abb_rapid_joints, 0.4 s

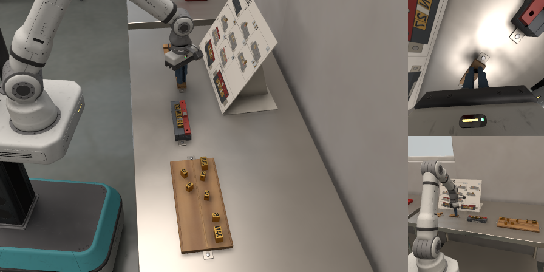R joints -21 25 107 0 48 -119, 532 181 27, 0 0 -100, -64 -77 0, 9. Torso joints 406. Base. Camera 663 -1051 955, -3 72 -70, 100 6 3
MoveAbsJ [-21.0,25.5,106.7,-0.2,47.8,-119.4], vmax, fine, tool0;
g_MoveTo 8.5;
Set_torso [405.9];
Set_base [0.0,0.0,0.0];

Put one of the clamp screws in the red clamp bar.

MoveAbsJ [-18.7,21.5,105.4,-0.2,52.9,-129.9], vmax, fine, tool0;
g_MoveTo 0.4;
Set_base [0.1,0.0,0.0];
